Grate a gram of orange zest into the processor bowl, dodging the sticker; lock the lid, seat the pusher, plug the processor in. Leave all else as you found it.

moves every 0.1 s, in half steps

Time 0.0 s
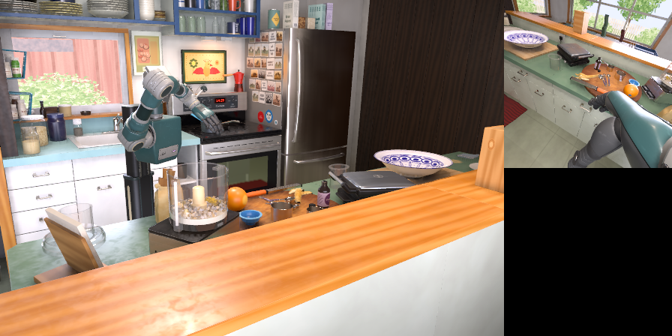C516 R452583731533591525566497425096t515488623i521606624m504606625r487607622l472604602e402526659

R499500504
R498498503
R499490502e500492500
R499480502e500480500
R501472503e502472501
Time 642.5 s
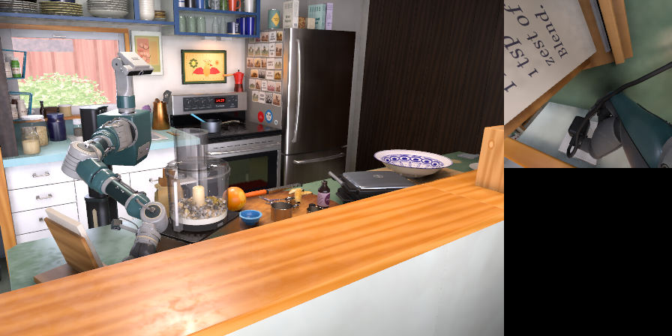C516 R418630455483498402498600499020t517522624i515571625m506545562r490543556l478542551e367575544

R494496494
R496496492
R495496489
R495496489
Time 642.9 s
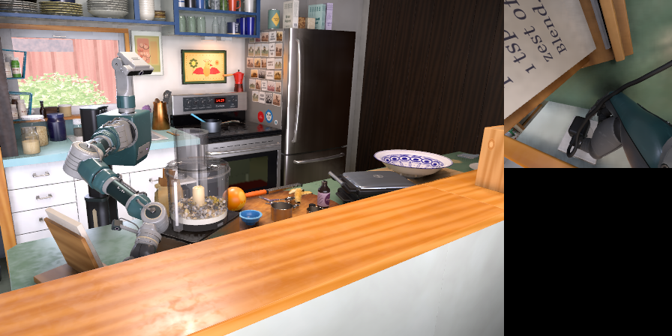C516 R419630454483498402498600499020t517522624i514571625m506545562r490543556l478542551e369575544

R494496487
R497496483
R496496481
hold
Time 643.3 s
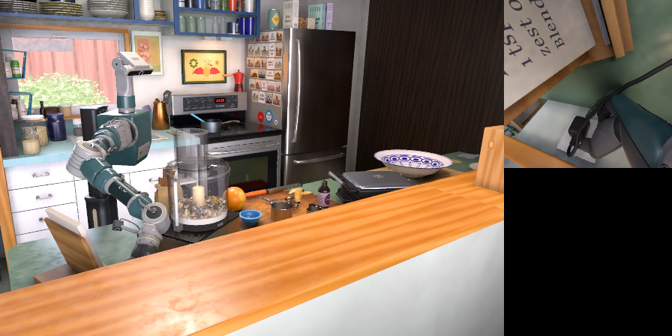C516 R420630453483498402497600498020t517523624i515571625m506545562r490543556l478542551e371575544

hold
hold
hold
hold
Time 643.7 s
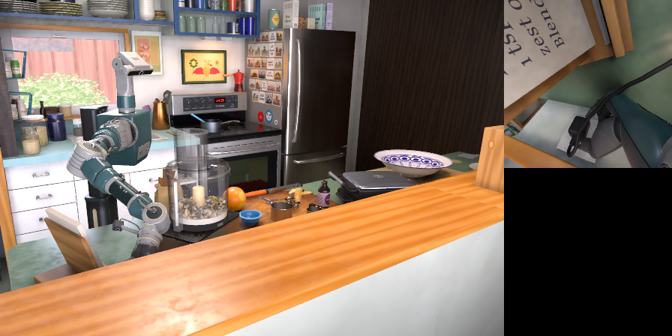C516 R420630453483498402497600498020t517523624i515571625m506545562r490543556l478542551e371575544

hold
hold
hold
hold
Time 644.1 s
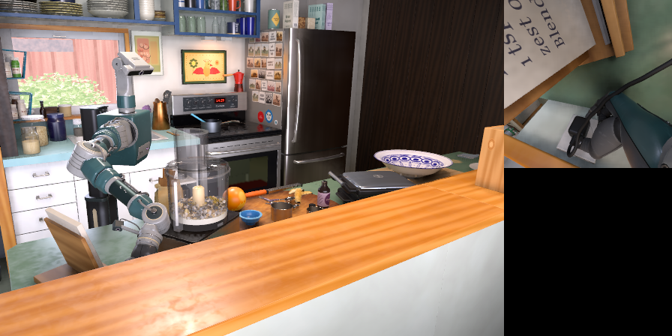C516 R420630453483498402497600498020t517523624i515571625m506545562r490543556l478542551e371575544

hold
hold
hold
R492496487
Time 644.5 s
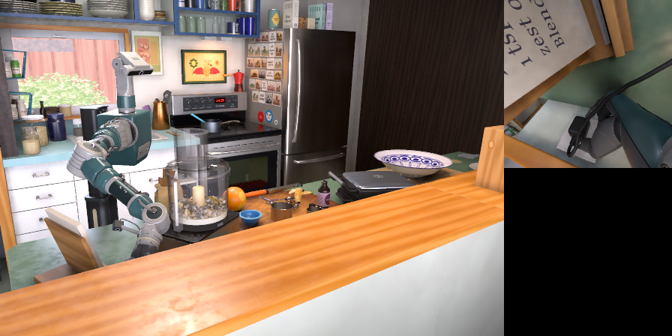C516 R420630453483498402497600498020t517523624i515571625m506545562r490543556l478542551e371575544

hold
hold
hold
hold
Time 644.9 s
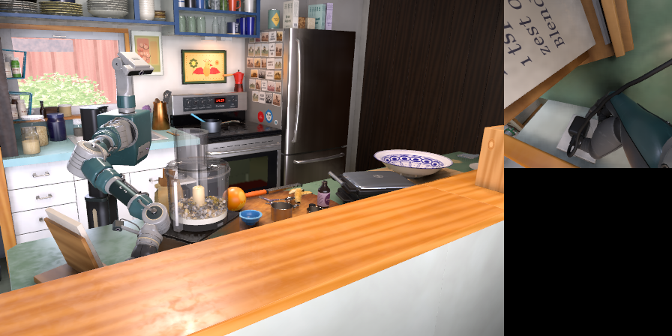C516 R420630453483498402497600498020t517523624i515571625m506545562r490543556l478542551e371575544

hold
hold
hold
hold
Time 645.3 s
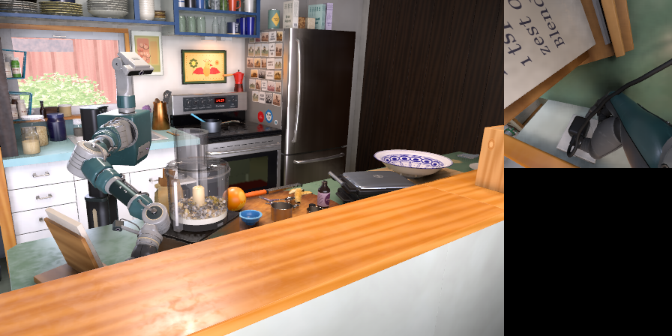C516 R420630453483498402497600498020t517523624i515571625m506545562r490543556l478542551e371575544

hold
hold
hold
hold
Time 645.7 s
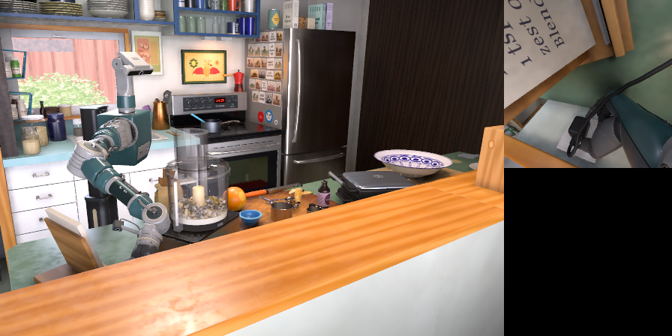C516 R420630453483498402497600498020t517523624i515571625m506545562r490543556l478542551e371575544

hold
hold
hold
hold
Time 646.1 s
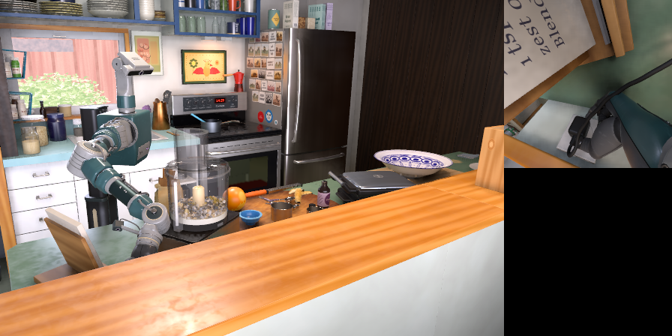C516 R420630453483498402497600498020t517523624i515571625m506545562r490543556l478542551e371575544

hold
hold
hold
hold
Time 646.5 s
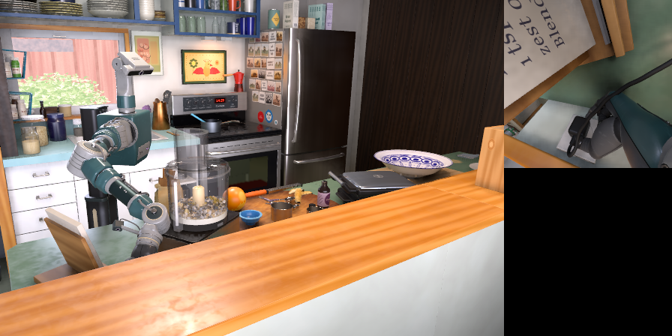C516 R420630453483498402497600498020t517523624i515571625m506545562r490543556l478542551e371575544

hold
hold
hold
hold
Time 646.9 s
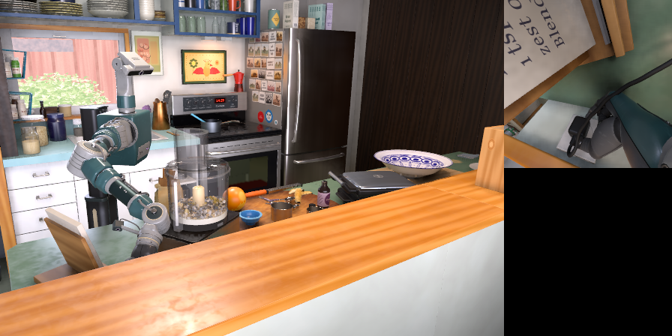C516 R420630453483498402497600498020t517523624i515571625m506545562r490543556l478542551e371575544

hold
hold
hold
hold
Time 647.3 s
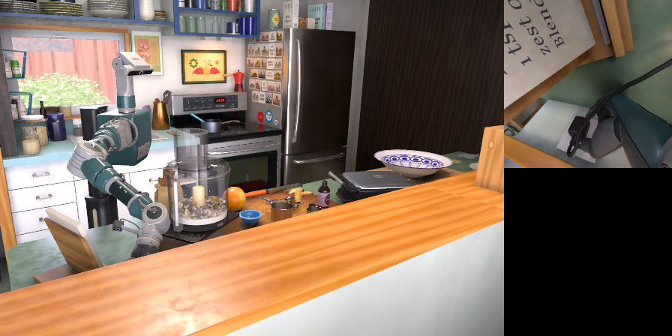C516 R420630453483498402497600498020t517523624i515571625m506545562r490543556l478542551e371575544

hold
hold
hold
hold
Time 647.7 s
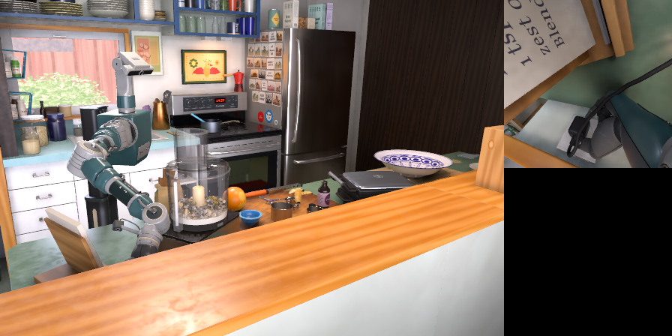C516 R420630453483498402497600498020t517523624i515571625m506545562r490543556l478542551e371575544

hold
hold
hold
hold
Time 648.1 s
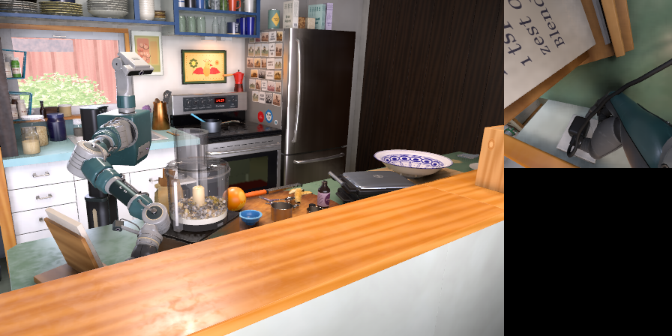C516 R420630453483498402497600498020t517523624i515571625m506545562r490543556l478542551e371575544

hold
hold
hold
R491496484
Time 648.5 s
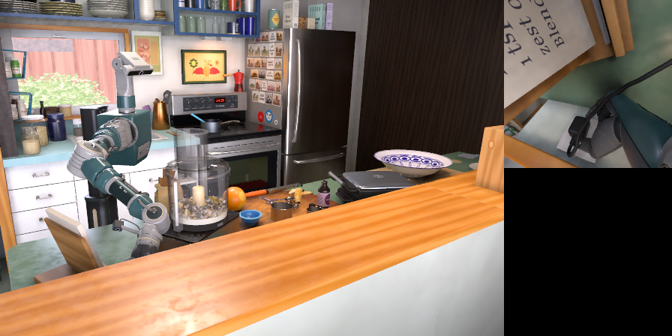C516 R420630453483498402497600498020t517523624i515571625m506545562r490543556l478542551e371575544

R493496481
R494496479
R492496480
R492496480
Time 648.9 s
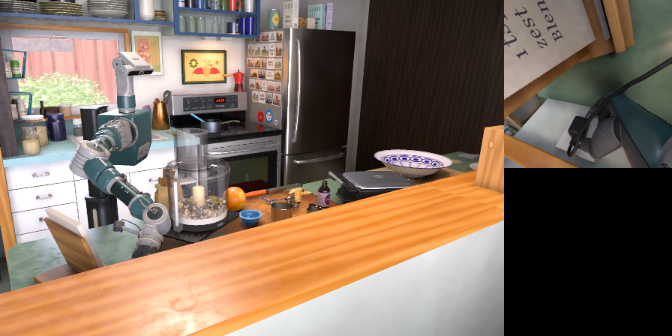C516 R421630452483498402497600498020t517523624i515571625m506545562r490543556l478542551e373575544

R492496476
R492496473
R492496473
hold
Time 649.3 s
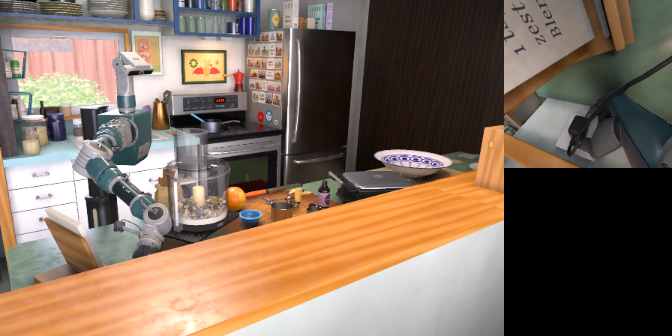C516 R421630451482498402497600498020t518523624i515571626m506545562r490543556l478542551e375576545

hold
hold
hold
hold
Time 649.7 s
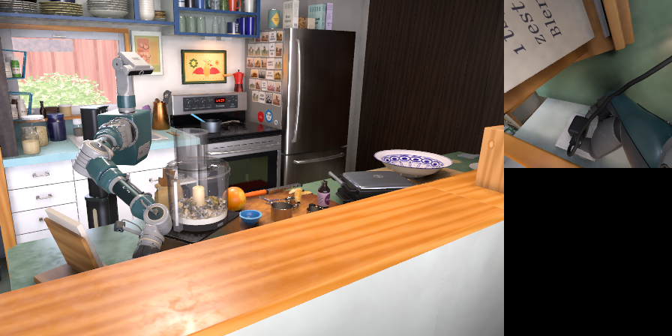C516 R421630451482498402497600498020t518523624i515571626m506545562r490543556l478542551e375576545

hold
hold
hold
hold
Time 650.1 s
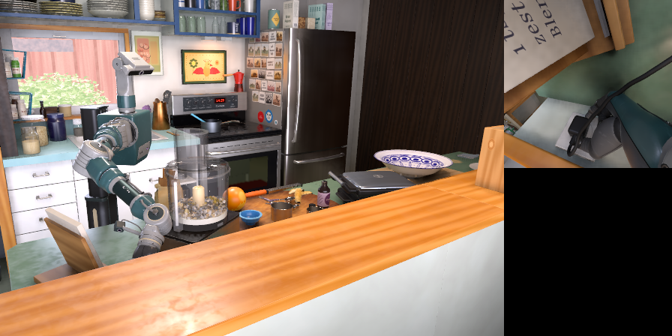C516 R421630451482498402497600498020t518523624i515571626m506545562r490543556l478542551e375576544

hold
hold
hold
hold
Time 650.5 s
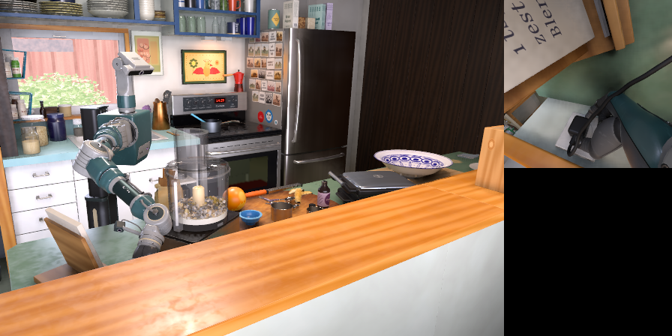C516 R421630451482498402497600498020t518523624i515571626m506545562r490543556l478542551e375576544

hold
hold
hold
hold
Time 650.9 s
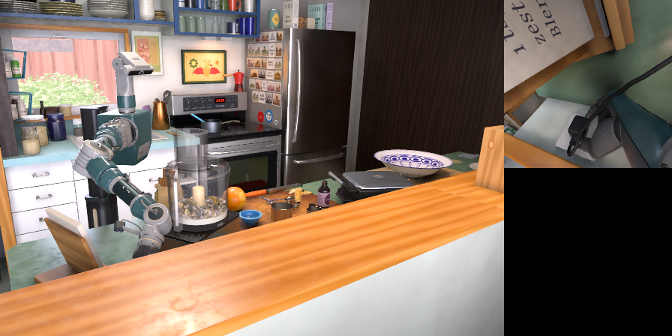C516 R421630451482498402497600498020t518523624i515571626m506545562r490543556l478542551e375576544

hold
hold
hold
hold
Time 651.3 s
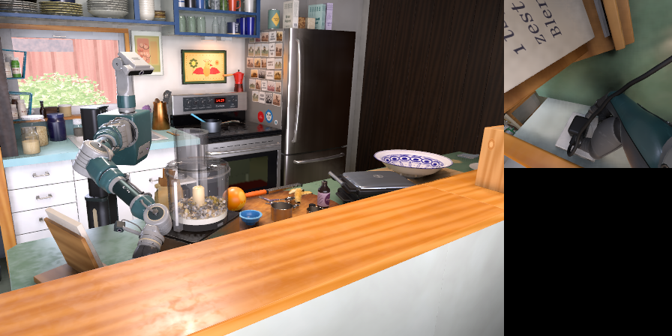C516 R421630451482498402497600498020t518523624i515571626m506545562r490543556l478542551e375576544

hold
hold
hold
hold
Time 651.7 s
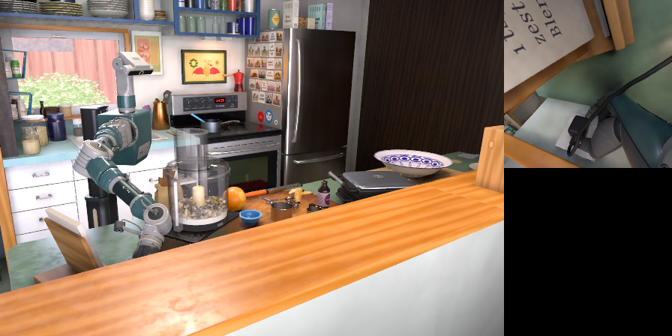C516 R421630451482498402497600498020t518523624i515571626m506545562r490543556l478542551e375576544

hold
hold
hold
hold
